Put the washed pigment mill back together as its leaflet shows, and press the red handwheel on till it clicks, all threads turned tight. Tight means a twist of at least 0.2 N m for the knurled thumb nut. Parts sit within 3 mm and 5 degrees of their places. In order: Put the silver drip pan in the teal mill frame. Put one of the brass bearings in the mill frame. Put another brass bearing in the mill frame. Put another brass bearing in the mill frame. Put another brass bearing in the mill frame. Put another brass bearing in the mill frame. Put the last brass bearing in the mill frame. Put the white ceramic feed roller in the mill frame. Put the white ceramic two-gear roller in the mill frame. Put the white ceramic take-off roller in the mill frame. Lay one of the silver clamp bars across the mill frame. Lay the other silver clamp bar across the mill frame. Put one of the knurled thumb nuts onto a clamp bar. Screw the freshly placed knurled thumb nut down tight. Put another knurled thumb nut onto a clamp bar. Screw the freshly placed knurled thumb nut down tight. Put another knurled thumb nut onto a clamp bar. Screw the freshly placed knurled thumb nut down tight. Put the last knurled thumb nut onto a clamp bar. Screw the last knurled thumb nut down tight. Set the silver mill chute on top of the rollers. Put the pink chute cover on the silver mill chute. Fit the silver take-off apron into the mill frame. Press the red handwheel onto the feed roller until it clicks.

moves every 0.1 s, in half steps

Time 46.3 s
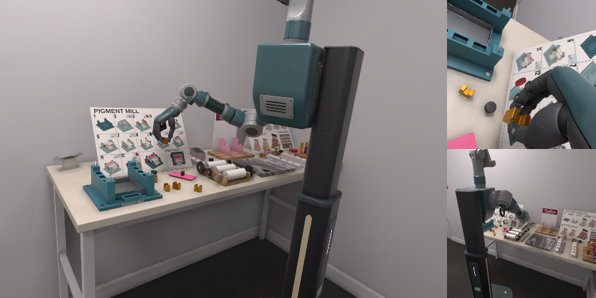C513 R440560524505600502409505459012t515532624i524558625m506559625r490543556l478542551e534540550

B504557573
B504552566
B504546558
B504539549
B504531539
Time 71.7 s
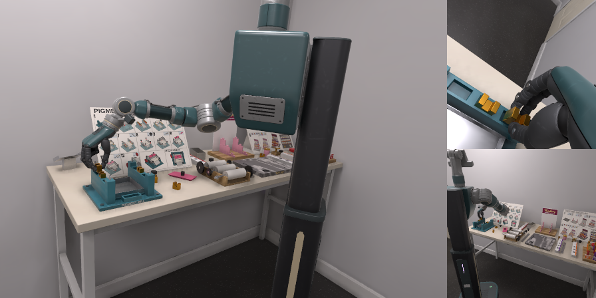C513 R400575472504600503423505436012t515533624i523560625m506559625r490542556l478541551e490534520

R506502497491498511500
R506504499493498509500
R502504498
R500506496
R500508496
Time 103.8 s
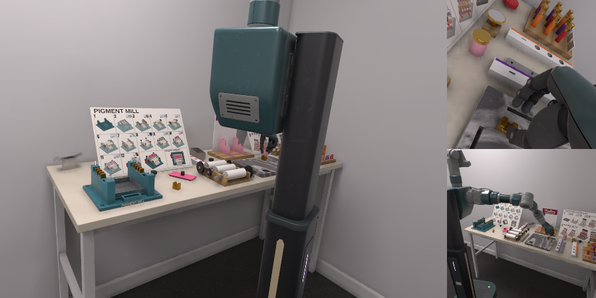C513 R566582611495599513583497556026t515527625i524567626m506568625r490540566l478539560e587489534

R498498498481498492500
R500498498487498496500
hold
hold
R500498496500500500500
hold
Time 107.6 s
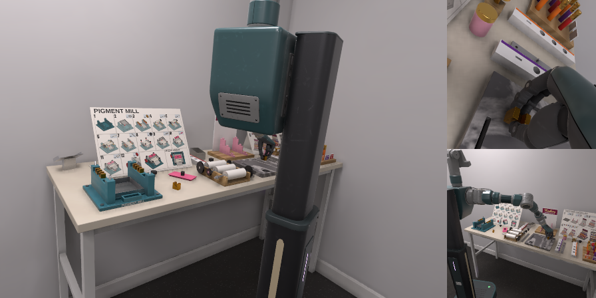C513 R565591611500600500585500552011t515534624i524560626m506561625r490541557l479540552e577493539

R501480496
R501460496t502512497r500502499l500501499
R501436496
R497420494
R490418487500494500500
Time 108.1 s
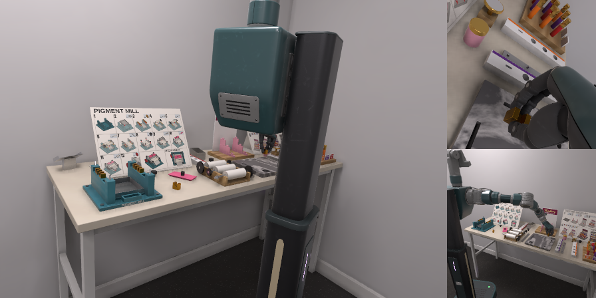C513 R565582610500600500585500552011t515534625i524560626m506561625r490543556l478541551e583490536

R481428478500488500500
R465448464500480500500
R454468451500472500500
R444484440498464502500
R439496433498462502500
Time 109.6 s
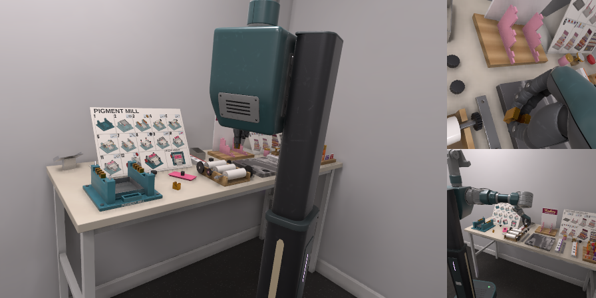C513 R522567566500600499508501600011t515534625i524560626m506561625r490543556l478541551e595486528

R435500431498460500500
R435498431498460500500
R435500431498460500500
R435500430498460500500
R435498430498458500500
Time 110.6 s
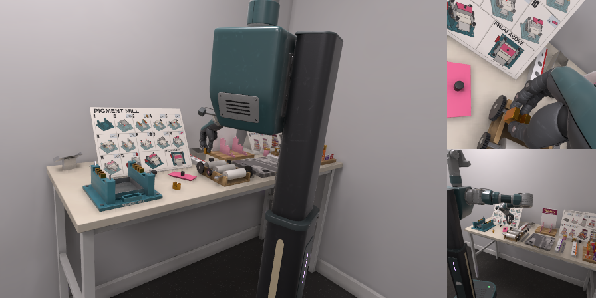C513 R488568532502600499440502580011t515534625i524560626m506561625r490543556l478541551e576492540

R435498431498460500500e438510522
R437500429500460500500
R435498430500460500500
R437498429498460500500
R435498431498460500500
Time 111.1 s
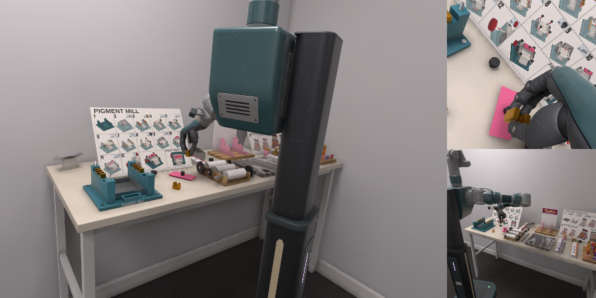C513 R473568516503600499417503556011t515534625i524560626m506561625r490543556l478541551e558496545

R437498431500460500500e423504510
R435498431500460500500
R437498431500460500500
R437500431498460500500
R437500431498460500500
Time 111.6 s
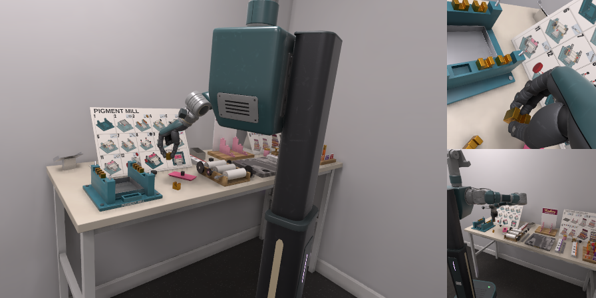C513 R456567499504600500403504523011t515534625i524560626m506561625r490543556l478541551e536498546

R435498430500458500500
R435498430500458500500e416492486
R437498429500460500500e413486481
R437498431500460500500
R437498431500460500500
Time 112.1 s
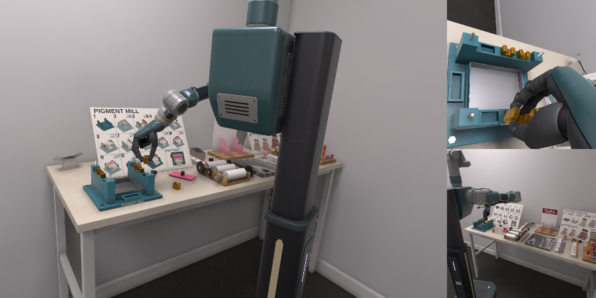C513 R437567480505600501402505482011t515534625i524560626m506561625r490543556l478541551e513496542

R437498431500460500500
R437500431500460500500
R437500431500460500500
R441504435500462500500e426488453
R446508440500466502500e434496452
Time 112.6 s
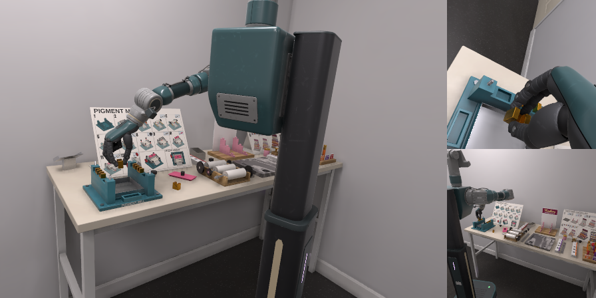C513 R421568463505600503414506449011t515534625i524560626m506561625r490543556l478541551e492494531

R458518453500474502500e451508460
R471526465500480500500e466516470
R486530482500488500500e479516480
R495526491e491518489
R500516496
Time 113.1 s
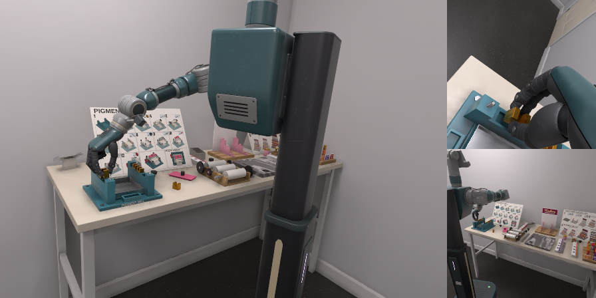C513 R413574455504600504423506436011t515534625i524560626m506561625r490543556l478541551e484496524

hold
hold
hold
hold
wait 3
R506504497497504504500t503512496m500495498
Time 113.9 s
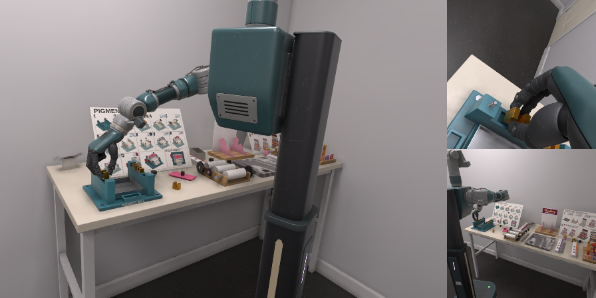C513 R413575455504600503423505436011t515534625i524560626m506561625r490543556l478541551e484497524

R510508497493508509500
R510508497493506507500
R504506498
R500508496
R500510496
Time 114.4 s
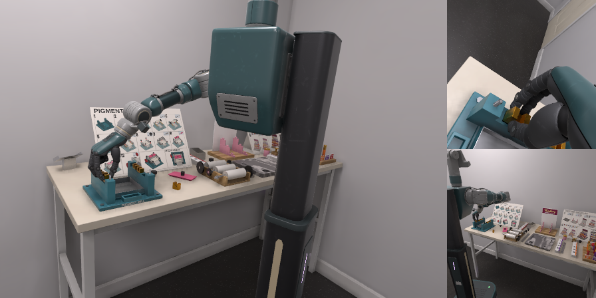C513 R414577455500600499421500439011t516534625i524560626m507561625r490543556l478541551e487500526

R502510498
R502508498
hold
hold
Rt501509497i499495498m500497498
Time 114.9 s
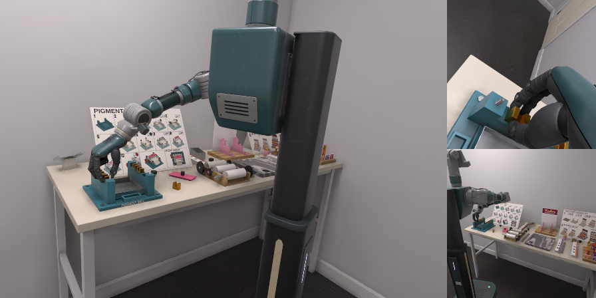C513 R414579455500600499421499439011t516534625i524560626m507561625r490543556l478541551e487501525

Rt500503499i499498499m500499499
Rt500499500i500501500m500501500
Rt500499500i500502500
Rt500499500i500502500m500503501
Rt500498500i500503500m500503501
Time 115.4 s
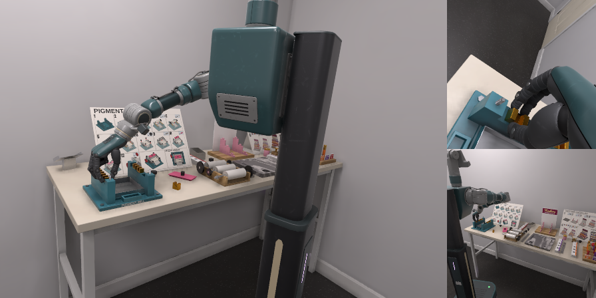C513 R415579455500600499421500439015t515532625i524562626m507562625r490543556l478541551e487502525

Rt500494500i500506500m500507501r500499501l500499501
Rt500493500i500506500m500507500r500499502l501498503
R501500496t500495500m500504500r500498506l501498505
Rr500499504
Rr500497504
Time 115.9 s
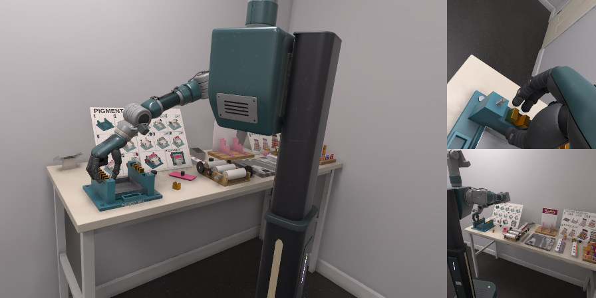C513 R415579455500600499421500439028t515525625i524569626m507569625r490541561l479539555e486502525

Rr500498503l500500502
Rr500499503
Rr500500502l500500502
Rr500500502
Rr500500502l500500502
Rr500501501
R502498498r500501501
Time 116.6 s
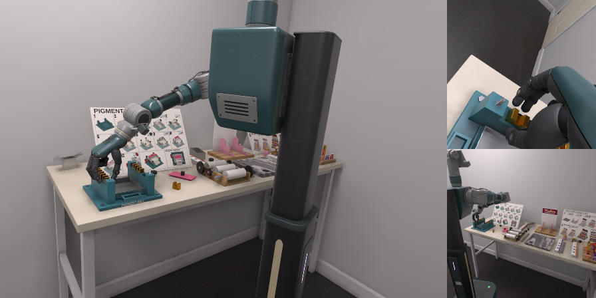C513 R415579455500600499421500439029t515525625i524569626m507569625r490539565l478539559e486502525

R502490498
R500476498
R502462500
R506452501500498500500t500501500i500499500m500499500e505462511
R518452512500496500500
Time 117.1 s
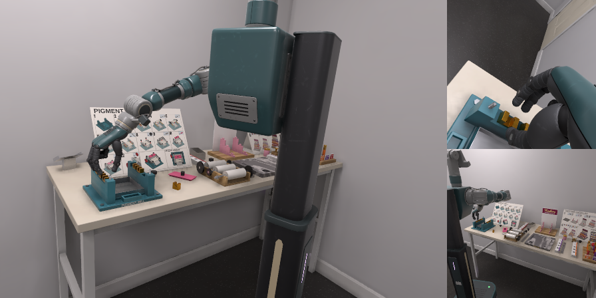C513 R415571456500600499421499438028t515525625i524568626m507568625r490540566l478539559e487497527

R533458524500492500500
R555472539500488500500
R571484552500484500500
R582494560502480498500
R587498564502478498500
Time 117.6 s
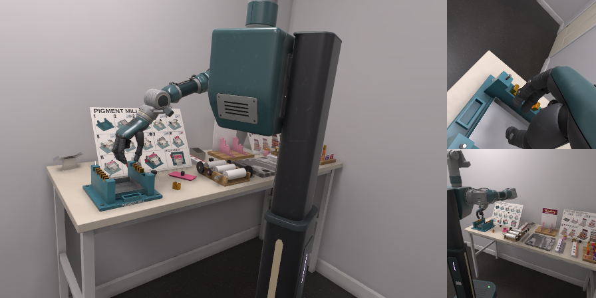C513 R432565469500600500430500428027t515526625i524568626m507568625r490540566l478539559e502491537

R589500564500478498500e598494542
R591500565500478498500e601496536
R591500565500478498500e604500529
R589504564500480498500e608508523
R580508561500480500500e598510514
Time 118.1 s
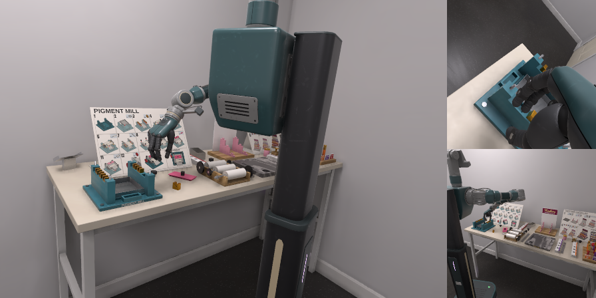C513 R455566486500600499445499417027t515526625i524568626m507568625r490540566l478539559e529490546

R573520551502482500500e579508506
R555538537502486498500e557516503
R537556526502490498500e526524499
R520572514e504530498
R508576503e492532497
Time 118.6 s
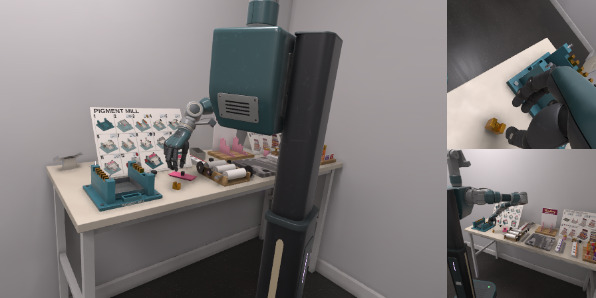C513 R465579494500600500452500412027t515526625i524568626m507568625r490540566l478539559e541495547

R504564498e485530496
R501546496e485522496
R502524498
hold
hold
hold
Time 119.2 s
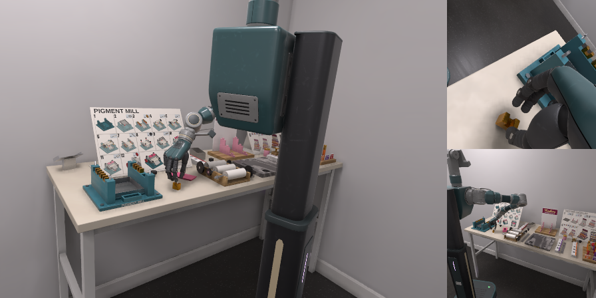C513 R466587494500600500452500412027t515526625i524568626m507568625r490540566l478539559e538500546

R496506497500502500500
R494514497
R496520497498502500500
R498524498
R502526498
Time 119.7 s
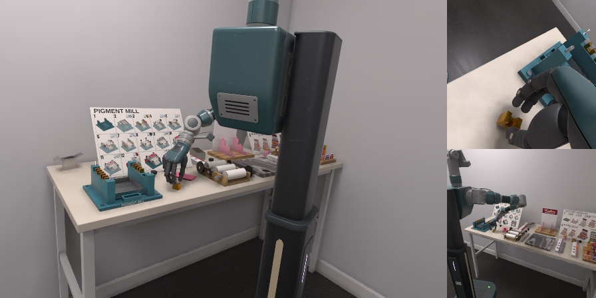C513 R465591494500600499451499413027t515526625i524568626m507568625r490540566l478539559e537502546

R502524498
R500518496
R500512496
hold
hold
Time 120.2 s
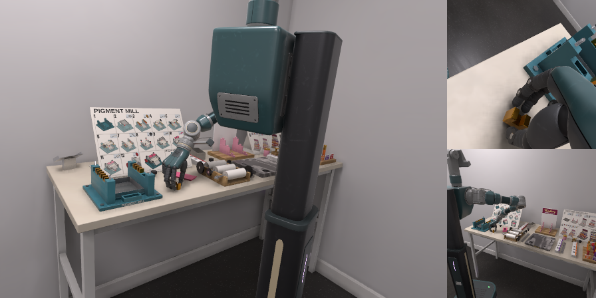C513 R465596494500600499451499413027t515526625i524568626m507568625r490540566l478539559e536505545

Rt500504500i500496500m500497500
Rt500506500i500494500m500495500
Rt500506500i500494500m500495500
Rt500506500i500494500m500495500
Rt500506500i500494500m500495500
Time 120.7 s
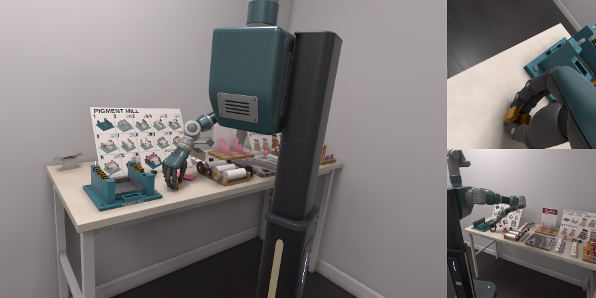C513 R465596494500600499451499413014t515532625i524561626m507562626r490540566l478539559e536504545

Rt500501500m500495500
Rt500504499i499497499m500499499
Rt501509497i499496498m499498498r500500499l501500499
Rt501515496i499495498m499496498r500500497l501500497
Rt501514496i499494498m499495498
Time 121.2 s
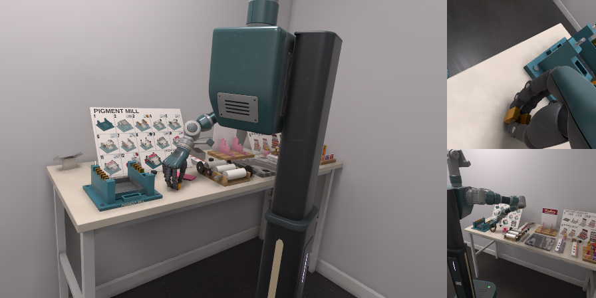C513 R465596494500600499451499413012t515533625i524560626m506561625r490540564l479539558e536504545

Rm500494498r500500497
Rr500500497l501501498
Rt502512496l501501498
Rr500500497l501501498
Rr500500497l500500498
R500496498
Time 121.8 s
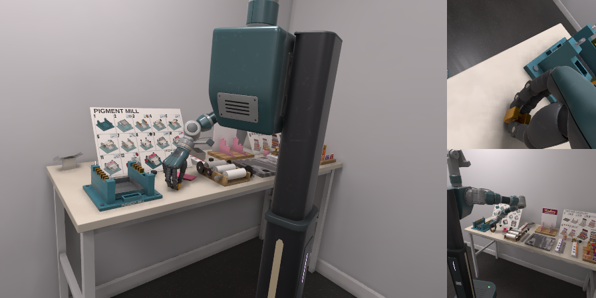C513 R465596494500600499451499413011t515534625i524560626m506561625r490540560l479540554e536504545

R500482498r500501497l500500498
R500464498
R500444498e513468506
R500426496r499501499l500501499
R496414497502502500500
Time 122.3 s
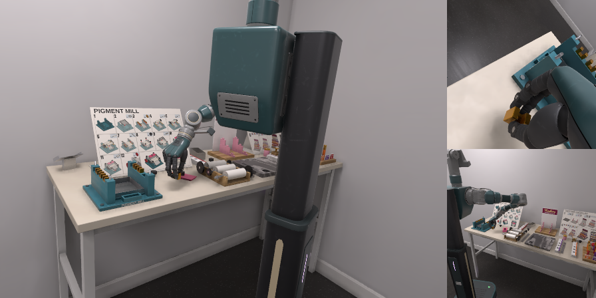C513 R464585494500600499451499413011t515534625i524560626m506561625r490541557l479540552e538499546

R493414491502504500500
R478428483502510500500r500502499l500501499
R462446468502516498500e470472502
R440466453504524498500e437478498
R426484443504530498500e412480491
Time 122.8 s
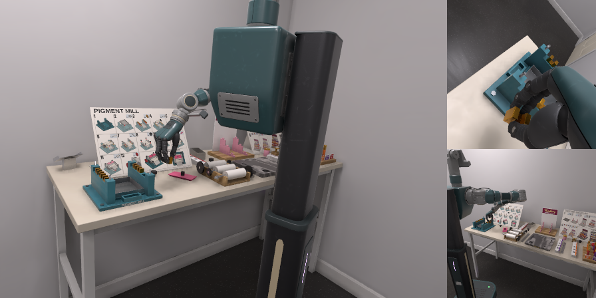C513 R455568487501600502439502420011t515534625i524560626m506561625r490543556l478542551e534491547

R424500441504532498500
R431508444504530498500
R446518454502524498500
R462526466502518500500
R482530482502510500500
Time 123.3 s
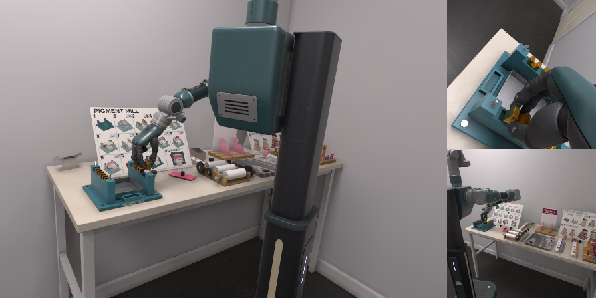C513 R440573476504600503424505435011t515534625i524560626m506561625r490543556l478542551e513492542

R495526491
R501516496
hold
hold
hold
R500502500493508507500
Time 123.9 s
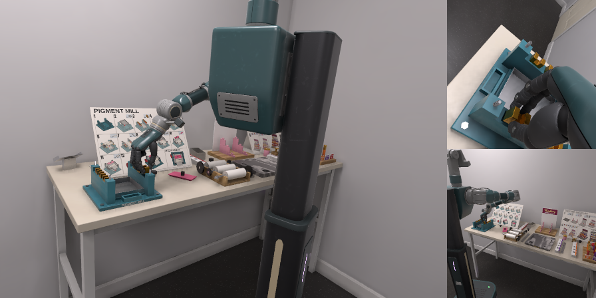C513 R440576476504600504424505436011t515534625i524560626m506561625r490543556l478542551e511495541

R500506502487512512500
R502508502491510509500
R502506498497504504500
R500506496
R500508496
